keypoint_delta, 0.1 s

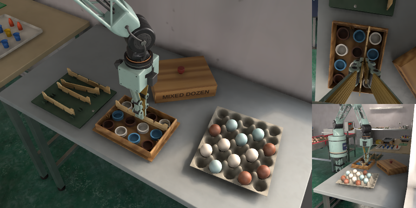R -51 825 749, -1 100 0, 53 0 85, 3. Base. Camera 876, 0 72 69, 100 -1 0

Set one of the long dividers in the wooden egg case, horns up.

R499510500504500504500499496
